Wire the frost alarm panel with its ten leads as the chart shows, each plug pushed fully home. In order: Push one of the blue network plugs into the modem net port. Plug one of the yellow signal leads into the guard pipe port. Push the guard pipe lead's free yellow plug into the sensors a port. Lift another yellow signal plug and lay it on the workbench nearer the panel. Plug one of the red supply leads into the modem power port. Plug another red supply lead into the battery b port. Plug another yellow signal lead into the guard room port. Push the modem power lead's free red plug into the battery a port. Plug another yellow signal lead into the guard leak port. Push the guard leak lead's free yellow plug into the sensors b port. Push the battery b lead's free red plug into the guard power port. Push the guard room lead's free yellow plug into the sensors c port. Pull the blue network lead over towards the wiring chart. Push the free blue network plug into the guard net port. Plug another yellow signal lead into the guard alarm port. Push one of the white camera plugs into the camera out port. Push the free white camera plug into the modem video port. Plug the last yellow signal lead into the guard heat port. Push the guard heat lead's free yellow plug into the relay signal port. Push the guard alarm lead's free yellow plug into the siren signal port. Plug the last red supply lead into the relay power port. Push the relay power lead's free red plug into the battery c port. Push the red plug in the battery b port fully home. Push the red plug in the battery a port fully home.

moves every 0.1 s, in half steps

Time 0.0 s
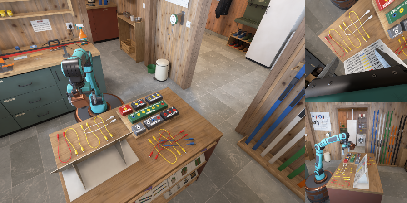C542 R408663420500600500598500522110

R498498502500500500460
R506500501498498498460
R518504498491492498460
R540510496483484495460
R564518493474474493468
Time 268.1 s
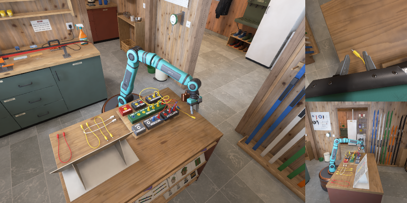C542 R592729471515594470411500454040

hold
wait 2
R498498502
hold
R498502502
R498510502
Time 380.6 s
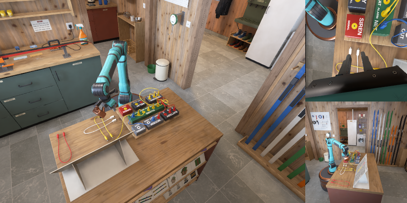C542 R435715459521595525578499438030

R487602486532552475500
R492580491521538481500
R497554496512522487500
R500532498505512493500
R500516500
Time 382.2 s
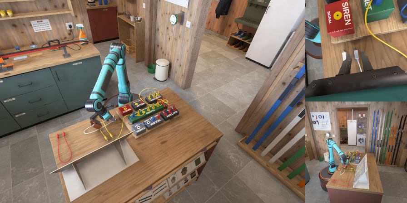C542 R434738457539587528558500419030

R500530502
hold
hold
R500500502
R502498502500500500470
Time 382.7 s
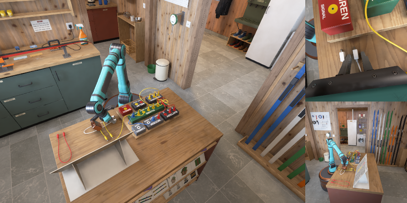C542 R434743457539587528558500418030

hold
R502498502
hold
R500496502
R500488502
R500476502
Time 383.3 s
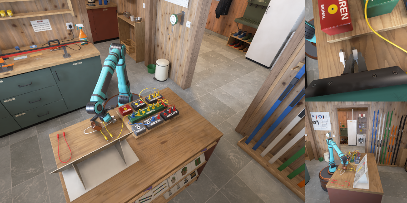C542 R434742457539587528558500418012

R501456504
R501442504
R500442502
R500452502
hold
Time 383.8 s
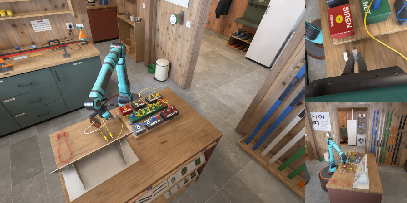C542 R434733457539588528558500418012

R502484502
hold
hold
hold
R500492502498500500500
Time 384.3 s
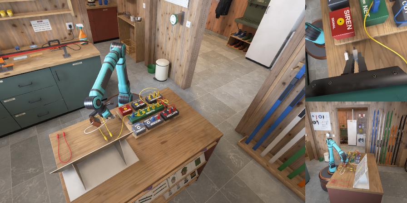C542 R434731457539587528558500418012

R500484502498498502500
R500472500495488505500
R501458496490478512500
R502442489483462518500
R503428485476450523500
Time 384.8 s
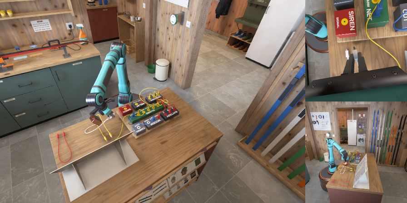C542 R434724456530592527569500427012

R506420478469436527500
R508418472461428529500
R518422468456420526500
R529428465453418520500
R547442463452416514500
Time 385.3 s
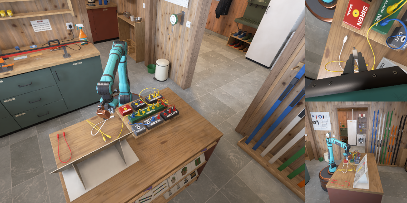C542 R437709450503600508596500472012

R563456460453414508500
R578468461453412502500
R590478461454412495500
R598482461455412489500
R603484464455412483500
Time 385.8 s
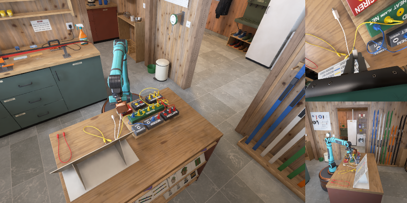C542 R454703441508597478594500534012

R601486466459412478500
R598488469462412473500
R588490473467412468500
R579496475472412465500
R565504480476410462500
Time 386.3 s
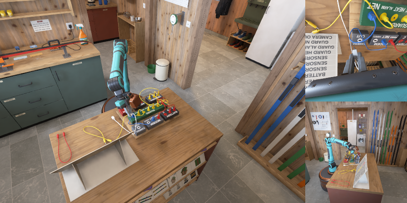C542 R473702435542586471556500583012

R552510485481410459500
R541514491487410456500
R534514495492410455500
R530516498497410456500
R524516499503410454500
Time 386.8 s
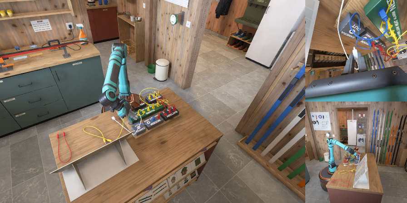C542 R480705433572570498502500600012

R520520500507416458500
R516526501512422461500
R513536501514434468500
R509546504512448477500
R505550503509466486500
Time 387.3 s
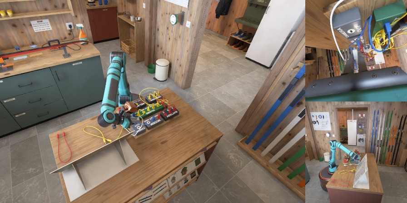C542 R484711433577550541452501588012

R503550504506480491500
R500540502
R500528502
R500516502500498500500
R500508502
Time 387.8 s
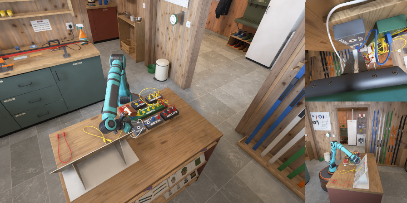C542 R484719433574545549445501583012

hold
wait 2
R500498502
R502502502500500502500
R505506503
R505510503
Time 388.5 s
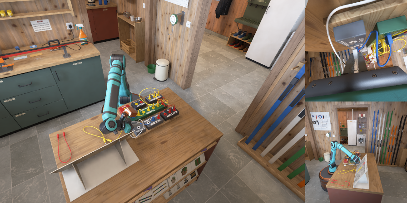C542 R484720433574546549444500583012

R503512504
R500512502
R500512502
R500512502
R500512502
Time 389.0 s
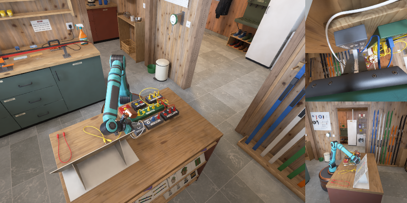C542 R484723433574546549444500583012

R500512502
R500514502
R500514502
R500516502
R500518502
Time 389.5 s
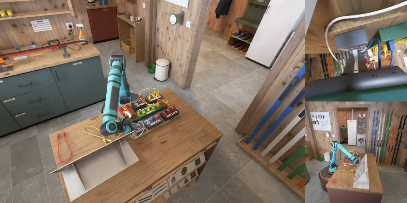C542 R484725433574545549444500583012

R500522502
R500520502
R500522502
R500498502
hold
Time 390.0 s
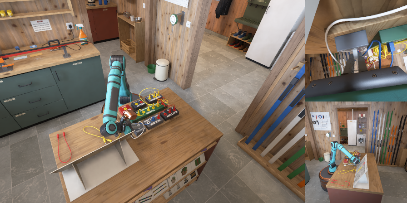C542 R484726433574545550444500583012

hold
hold
R500498502
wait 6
R500498502500500502512
hold
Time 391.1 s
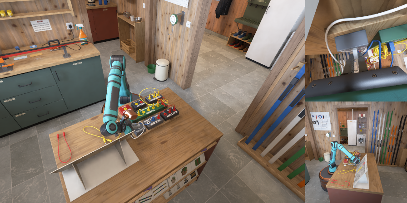C542 R484726433574546550444500583013

hold
hold
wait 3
R496496501
R491490498
R486478493
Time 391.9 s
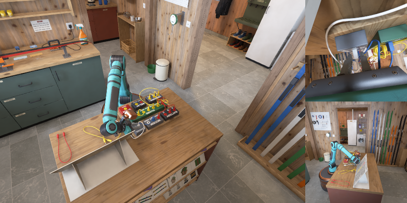C542 R483725433573546550444499583024

R481466490
R479448486498502500500
R479430488498506500500
R486416491498518500500
R495412497498532502515
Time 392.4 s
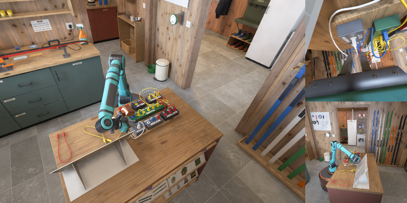C542 R480714430576547545449499586024

R504416501497550505500
R509426506497566507500
R510438510496582509500
R505450513497592515500
R488464519497594525500
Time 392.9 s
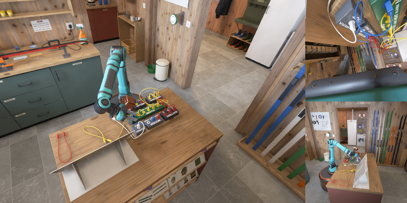C542 R481700431585553504497499600039

R467474527502590536500
R438488538509580551500
R414498549517570562500
R392506558527562572500
R375510567537556578500
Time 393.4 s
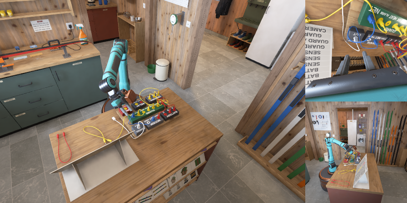C542 R466699440551582474547498588039

R364512574547554578500
R364510580553552577500
R372514580560550573500
R384518580566550570500
R407530573569546563500
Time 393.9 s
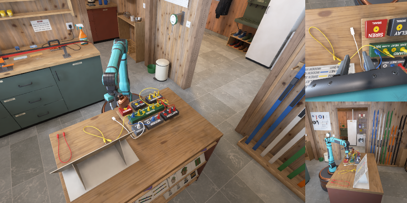C542 R441703455499600502576499565039

R432542563567544555500
R459558549560536544500
R479574537550528534500
R493586524536518523500
R499590516523512513500
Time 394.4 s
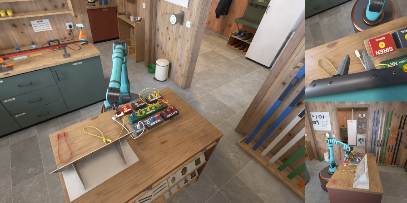C542 R434717463478589539588501547039

R500582510
R499570506
R500552502
R500532502
R500518500
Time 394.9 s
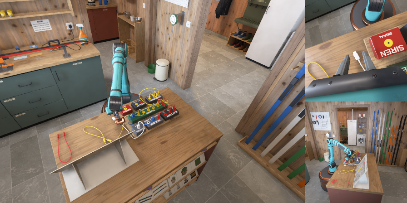C542 R434729464478587543589501546039

R500508502
hold
R500500502
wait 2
R500506500500502500500
R500516500500504500500
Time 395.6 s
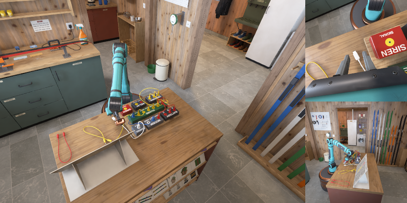C542 R434731464478588543589501545039

R500534498500506500500
R499546496500508500500
R499550496
R500546498500504500500
R500536500
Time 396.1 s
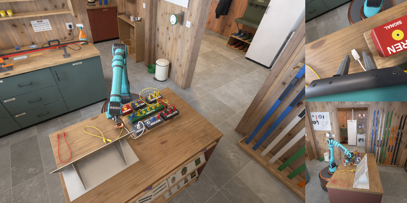C542 R433740463479587544591500542039

R500526502
R500516502
hold
hold
hold
R500498502500500500461
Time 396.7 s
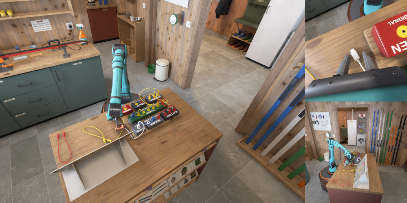C542 R434743463480587544591500541039

hold
hold
hold
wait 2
R500492502
R500482502
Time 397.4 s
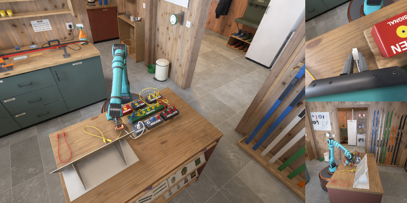C542 R434742463480587544591500541016

R500466502
R500448502
R500442502
R500446502
R500462502
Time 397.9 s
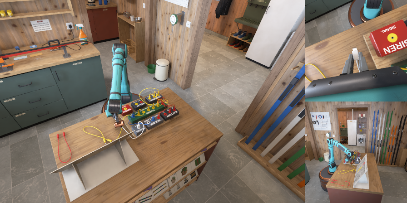C542 R434733463480588544591500541016

hold
hold
R500496502
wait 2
R500490502
R502482502498500498500
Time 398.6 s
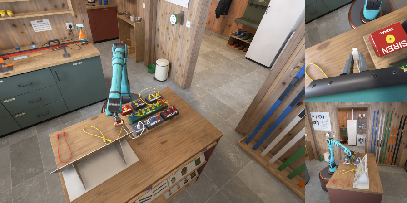C542 R434731463480587544591500541016

R508460500491500496500
R514438499482500492500
R522410495473500487500
R529386494464500483500
R541368489453500479500
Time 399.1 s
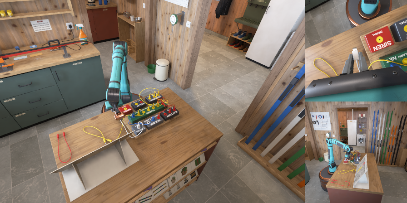C542 R437719462485593533591500541016

R552360485446500475500
R569372479439502474500
R586392470437504472500
R607426457435506471500
R626456449430506470500
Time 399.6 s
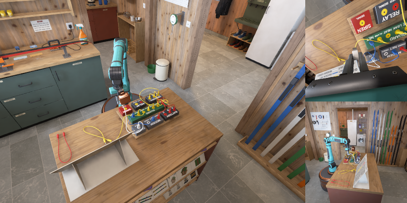C542 R453694456504599488592501539016

R646490445426502467500
R657514449423496465500
R660534456420488462500
R658548465420480462500
R642560476427476462500
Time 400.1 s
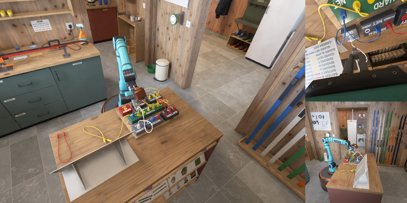C542 R485698446529576442589500545016

R622570487437474464500
R591578493451480471500
R562582495465486479500
R535578499479492488500
R514570499
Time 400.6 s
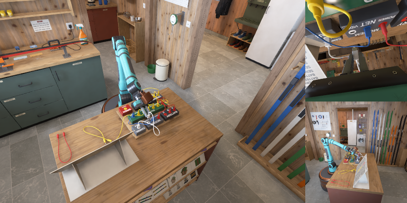C542 R501714444548550428583500556016

R504552501
R500534502500500498500
R500520502
R498510502
hold
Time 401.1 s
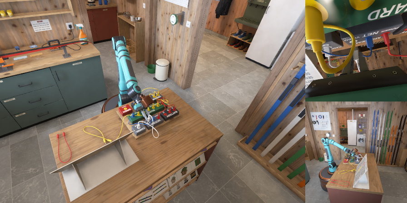C542 R501720444548549428583500556016

hold
hold
hold
R500498502
hold
